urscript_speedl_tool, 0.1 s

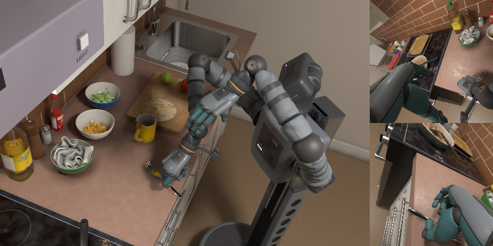R 93 1077 845, 0 100 0, -72 0 -70, 15, tips 17 26 106, 17 68 108, 6 44 74, -10 40 66, -22 39 59. L 161 749 823, 0 100 0, 91 0 41, 96, tips 15 12 123, 21 -106 124, 4 -106 125, -13 -107 122, -28 -104 102. Camera 1116, 8 68 73, 99 -12 0

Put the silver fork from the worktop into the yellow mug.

speedl(in_tool([-0.002, 0.002, 0.036, 0.00, 0.00, 0.00]), a=5) # right
rq_move(214) # right
set_thumb([0.000, 0.000, 0.000]) # right
set_index([0.000, 0.000, 0.000]) # right
set_middle([0.000, 0.000, 0.000]) # right
set_ring([0.000, 0.000, 0.000]) # right
set_little([0.000, 0.000, 0.000]) # right
speedl(in_tool([0.000, 0.000, 0.000, 0.00, 0.00, 0.00]), a=5) # left
rq_move(0) # left
set_thumb([0.000, 0.000, 0.000]) # left
set_index([0.000, 0.000, 0.000]) # left
set_middle([0.000, 0.000, 0.000]) # left
set_ring([0.000, 0.000, 0.000]) # left
set_little([0.000, 0.000, 0.000]) # left
